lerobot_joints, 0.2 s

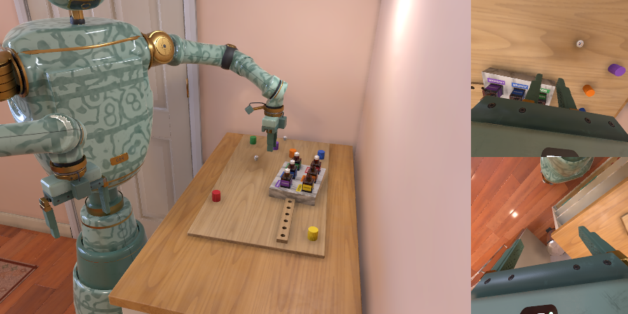R joints 84 57 -93 129 -133 102 -139, 345 -224 1028, 0 0 -100, 0 100 0, 110. L joints 21 79 -31 105 105 -96 70, 363 475 973, 0 1 -100, -34 94 1, 29. Torso joints 422. Base. Camera 1047 -494 1526, -59 67 -45, 75 66 0
{"right_j1.pos": 84.3, "right_j2.pos": 57.4, "right_j3.pos": -93.4, "right_j4.pos": 129.5, "right_j5.pos": -132.7, "right_j6.pos": 101.9, "right_j7.pos": -138.9, "right_grip.pos": 100, "left_j1.pos": 20.6, "left_j2.pos": 79.0, "left_j3.pos": -30.6, "left_j4.pos": 104.7, "left_j5.pos": 104.9, "left_j6.pos": -96.1, "left_j7.pos": 69.7, "left_grip.pos": 27, "t1.pos": 421.6, "forward.pos": 0.0, "left.pos": 0.0, "turn_left.pos": 0.0}

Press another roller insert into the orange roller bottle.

{"right_j1.pos": 84.3, "right_j2.pos": 57.4, "right_j3.pos": -93.4, "right_j4.pos": 129.4, "right_j5.pos": -132.7, "right_j6.pos": 101.9, "right_j7.pos": -138.9, "right_grip.pos": 100, "left_j1.pos": 6.8, "left_j2.pos": 92.1, "left_j3.pos": -33.5, "left_j4.pos": 109.4, "left_j5.pos": 101.0, "left_j6.pos": -71.8, "left_j7.pos": 61.1, "left_grip.pos": 27, "t1.pos": 421.6, "forward.pos": 0.0, "left.pos": 0.1, "turn_left.pos": 0.0}
